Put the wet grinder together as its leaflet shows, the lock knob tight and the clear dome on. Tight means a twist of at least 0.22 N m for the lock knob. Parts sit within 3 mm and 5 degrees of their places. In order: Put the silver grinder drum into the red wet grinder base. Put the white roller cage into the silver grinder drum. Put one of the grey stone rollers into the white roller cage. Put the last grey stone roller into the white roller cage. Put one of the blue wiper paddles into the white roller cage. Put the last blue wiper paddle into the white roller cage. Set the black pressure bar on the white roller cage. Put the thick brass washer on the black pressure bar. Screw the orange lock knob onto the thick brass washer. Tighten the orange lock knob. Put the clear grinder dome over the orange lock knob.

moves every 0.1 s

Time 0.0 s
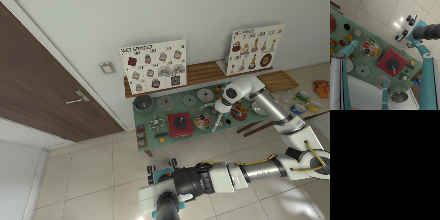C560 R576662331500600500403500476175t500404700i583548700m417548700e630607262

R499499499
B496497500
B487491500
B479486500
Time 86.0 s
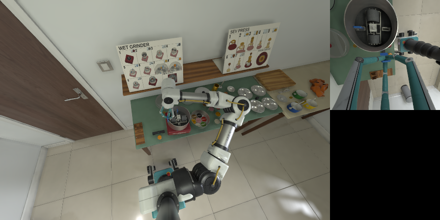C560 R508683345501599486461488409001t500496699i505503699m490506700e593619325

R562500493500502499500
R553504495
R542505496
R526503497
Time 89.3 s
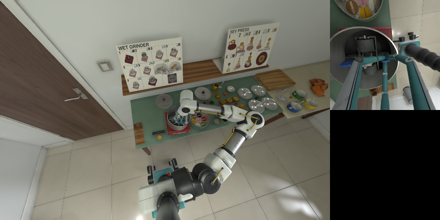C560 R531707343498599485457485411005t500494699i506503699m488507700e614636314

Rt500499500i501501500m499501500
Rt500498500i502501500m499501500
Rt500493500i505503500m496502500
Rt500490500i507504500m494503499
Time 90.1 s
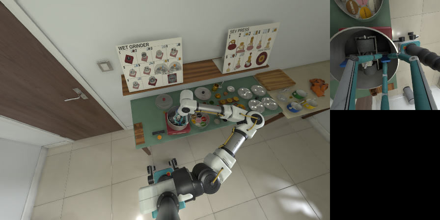C560 R531706343498599485457485411022t500483699i514508699m484509699e614636314

R499484498i502501501
R498476498i501500500
R497473498
R490473496500499500500
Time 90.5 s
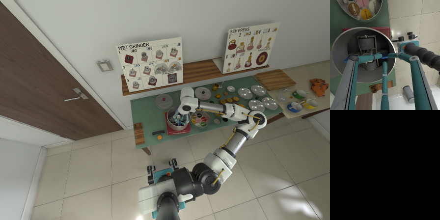C560 R530699342498599485457486411022t500483699i515508699m485509699e614633313

R480475493501498500500
R464482488502493500500
R451489484503488501500e469484522
R442500481504483501500e462487527
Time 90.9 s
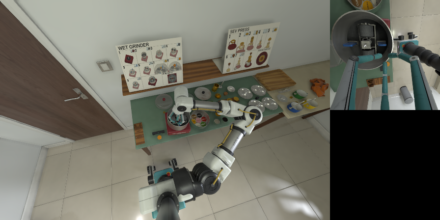C560 R519694339499599487465487407022t500483699i515508699m485509699e607628318

R439510481505480502500e459492528
R441523483505478502500e459499528
R446534486505478502500
R451543489505478502500
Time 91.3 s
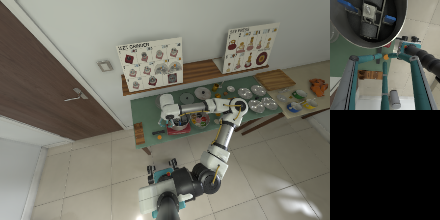C560 R500702335500600493489493401022t500483699i515508699m485509699e592626328

R456549491505478502500
R461553493505478501500
R466555495505480501500e466528519
R474553496504485501500e474525514
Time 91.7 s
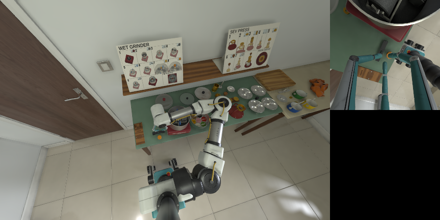C560 R487720333500600498514498401022t500483699i515508699m485509699e579633336

R482547497503490501500e483526510
R491535498e492520505
R496524498e498516503
R499512499
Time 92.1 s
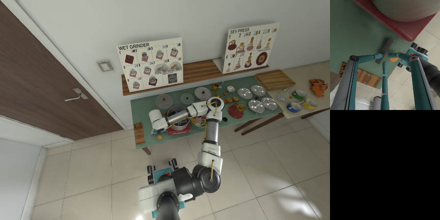C560 R484732334500600500520500402022t500483699i515508699m485509699e573640340

hold
hold
R499499499
hold
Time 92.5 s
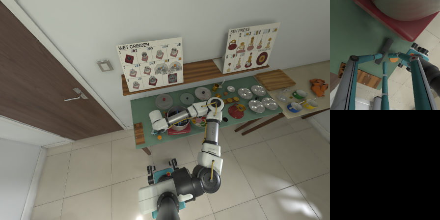C560 R484732333500600500520500402022t500483699i515508699m485509699e574641339

hold
hold
R500509499t500497500i503502500m498502500
R501520499t500491500i507505500m493504500
R501527499t500490500i509505500m491505500
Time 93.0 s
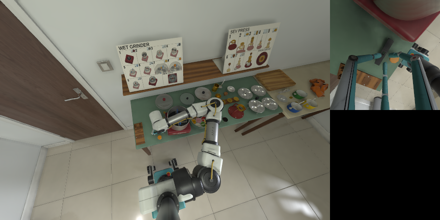C560 R484735333500600500520500402030t500478700i519511699m482511699e573643340

R500526499
R499521499501499500500
R499516498
R499509499
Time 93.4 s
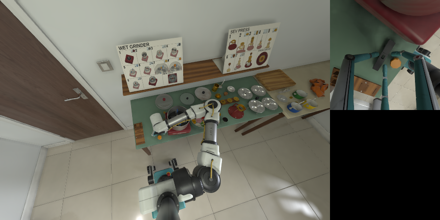C560 R485743333500600500520500402044t500472700i525514699m475514699e573648340

hold
R500501499
hold
hold
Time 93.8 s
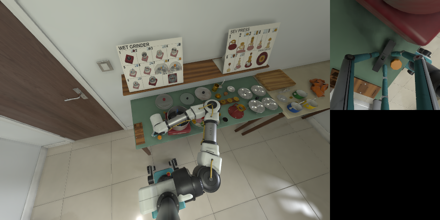C560 R485744333500600501521501402044t500472700i525514699m475514699e573649340

hold
Rt500505500i496498500m504498500
hold
Rt500505500i496498500m504498500
Rt500505500i496498500m504498500
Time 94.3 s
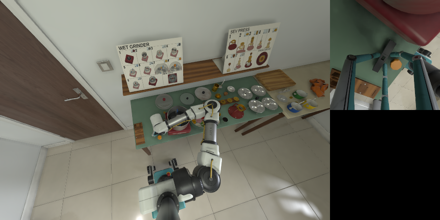C560 R485745333500600501521501402035t500477700i521512699m479512699e573649340

Rt500505500i496498500m504498500
Rt500500499i496498500m504497500
Rt500499500i496497500m499500500
Ri496497500
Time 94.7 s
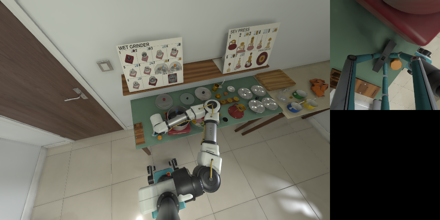C560 R485744333500600500521501402030t500477700i517511700m482511700e573649340

Ri496497500
Rt500503499i499498499m502498499
Rt500508497i494495497m509495497
Rt500512496i488492495m514492495
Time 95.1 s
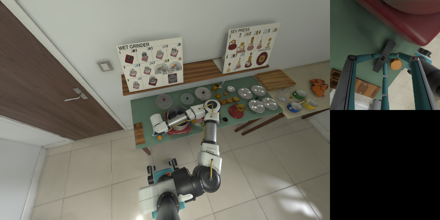C560 R485745333500600500520501402027t500478699i515510699m483511699e573649340

Rt500514496i485490494m513491495
Ri489489495m507491497
R499491499i494489497m503492499
R499478499t500512497i497488498
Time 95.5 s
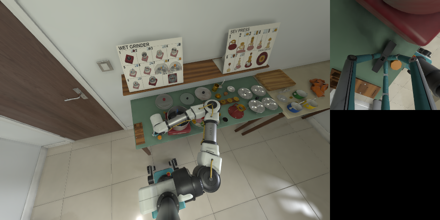C560 R485744333500600500520500402019t500479699i508509697m489509697e573648340

R500460500500501500500
R500445500t500513496i497487497m502491498e507467495
R502435501e509460492
R503429502500502499500i491492495m508493496
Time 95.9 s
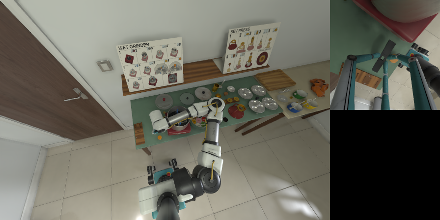C560 R485729333500600501520501402019t500478699i509508698m490508697e575639338

R505427503
R507427503499503499500
R511432506i495491498m505493498e517469486
R517438509499502500500e520472484
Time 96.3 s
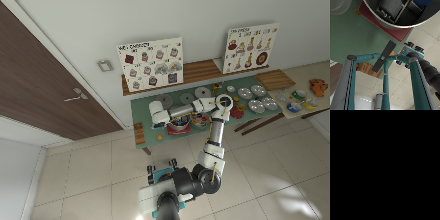C560 R487705335500600500517500401017t500478699i506509697m492509696e578627335

R527448513500502500500i496490498m504492498
R538459519500502499500
R550471524500503499500
R558482528i496489497
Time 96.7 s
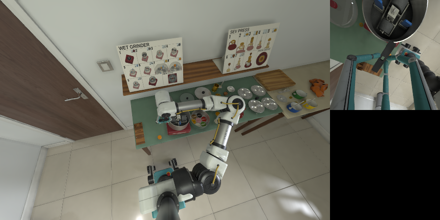C560 R499691342500600500515500401017t500478699i507509697m492508697e589622329

R561491528500502499500e550515475
R562498528500502499500e546515474
R556504525
R546508520
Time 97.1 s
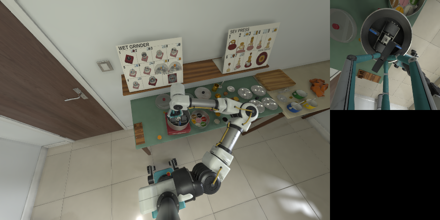C560 R519689351500600499512499401017t500478699i507508697m492508697e604627320

R532508513
R519506507i496488497m503491498
R509503503
hold
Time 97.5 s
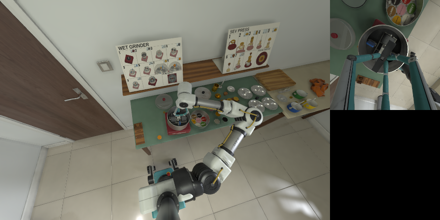C560 R528692355500600499512499401017t500478699i507508697m492508697e609631317

R500499499
hold
hold
Ri497488497m502492498
hold
